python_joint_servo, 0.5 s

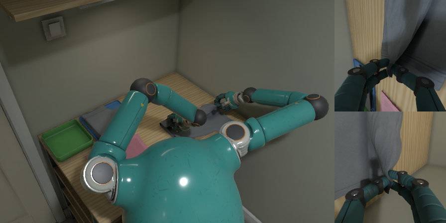R joints 122 119 -122 119 88 -19 5, 499 -434 874, 67 22 -71, 67 23 70, 0, tips 0 -9 145, 12 3 147, -12 4 147. L joints 146 -4 -112 84 -95 76 -43, 455 -154 853, 66 22 -71, -68 -23 -70, 0, tips 0 8 145, 12 -9 147, -12 -8 147. Torso joints 398. Base. Camera -436 239 1820, 68 -28 -67, -35 -94 4
right.servo_j([2.125, 2.082, -2.126, 2.069, 1.540, -0.335, 0.082])
right.gripper.move(0.000)
right.move_thumb(0.000, -0.009, 0.145)
right.move_index(0.012, 0.003, 0.147)
right.move_middle(-0.012, 0.004, 0.147)
left.servo_j([2.550, -0.070, -1.957, 1.473, -1.656, 1.331, -0.747])
left.gripper.move(0.000)
left.move_thumb(0.000, 0.008, 0.145)
left.move_index(0.012, -0.009, 0.147)
left.move_middle(-0.012, -0.008, 0.147)
torso.move(0.398)
base.move(0.000, 0.000, 0.000)

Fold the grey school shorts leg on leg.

right.servo_j([2.165, 1.963, -2.029, 1.973, 1.615, -0.434, 0.117])
right.move_thumb(0.000, 0.013, 0.132)
right.move_index(0.012, -0.015, 0.137)
right.move_middle(-0.012, -0.015, 0.137)
left.servo_j([2.551, -0.029, -1.962, 1.456, -1.658, 1.320, -0.803])
left.move_thumb(0.000, -0.016, 0.131)
left.move_index(0.012, 0.011, 0.136)
left.move_middle(-0.012, 0.012, 0.136)
